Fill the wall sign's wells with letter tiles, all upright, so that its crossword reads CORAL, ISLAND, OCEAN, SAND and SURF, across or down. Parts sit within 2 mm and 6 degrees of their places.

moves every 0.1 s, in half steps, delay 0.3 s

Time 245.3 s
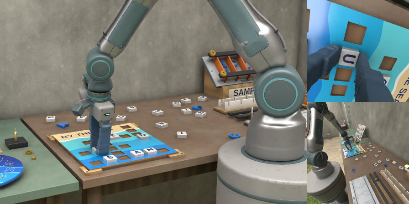C515 R456629595491598517453481586032e523493575

R471484545501482497500
R461480560503474497500
R453482573504470494500
R449486579504466494500
R446490582505464496500
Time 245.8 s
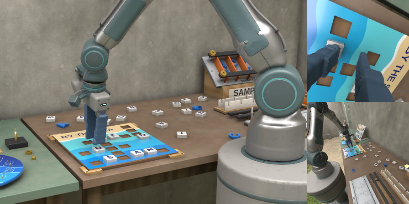C515 R450623605491598517441481579037e522494578

R446490582506466498500
R446492582506466498500
R446494582507464497500
R446496582507464497500
R448498581507464497500
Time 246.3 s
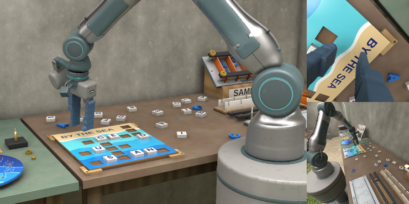C515 R435621626491598518419482555037e514502589

R449500583506464499500
R446502582507464501500
R448504581509466501500
R448506581508466499500
R451506578506466499500
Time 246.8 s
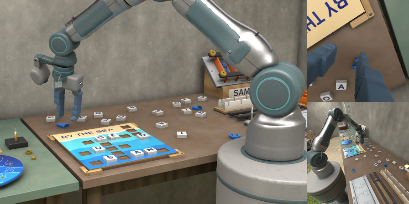C515 R422621647488597520405483527037e507512598

R455506572507468501500
R463504561508474503500
R469504548505478502500
R481502532503486503500
R490500517503492501500
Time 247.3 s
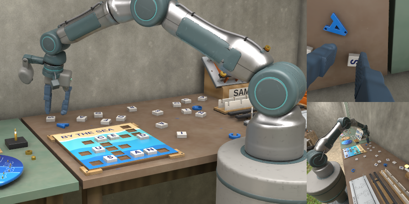C515 R407623669482596521402483494037e498533611

R499496507
R501496502
hold
R504498498501500502500
R504498498
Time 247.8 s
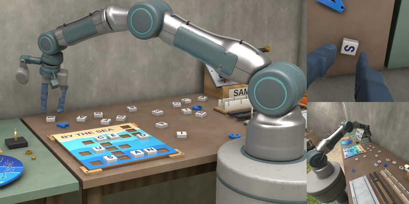C515 R404624674481596521402483486037e496539613

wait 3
R504496500
hold
hold
R504498500
hold
hold
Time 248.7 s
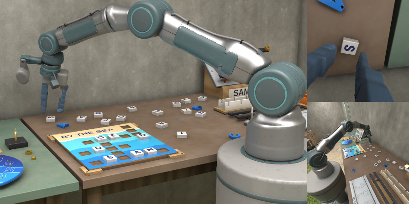C515 R404624674480596522403483486037e497539613

R503508503
R502518506
R501524506
R501522506
R502514504
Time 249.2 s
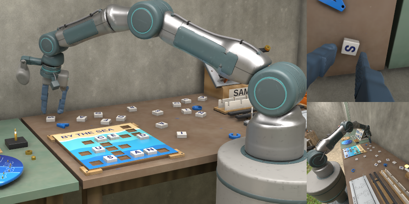C515 R404626675480596522402483486037e496540614

R503506503
R504502500
hold
hold
R504496498500500500463
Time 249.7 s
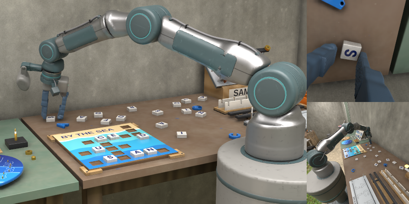C515 R404630676480596522403483486037e496543615

hold
hold
hold
R503496501
hold
hold
